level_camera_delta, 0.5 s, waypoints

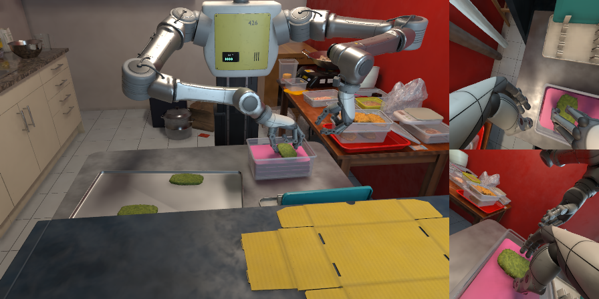R 211 526 971, 20 98 2, 97 -20 11, 51, tips 13 15 134, 26 83 135, 7 82 135, -11 43 71. L 327 451 976, -57 69 44, -60 -72 36, 16, tips 16 -35 135, 26 -67 135, 7 -67 136, -11 -44 71. Base. Camera 614, 0 48 87, 100 1 0

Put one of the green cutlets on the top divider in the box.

R516498501502500483486t501510500i499494499m500494500r500500499 L500500500500500500501t500500500i500500500m501500500r500500500 B500500500
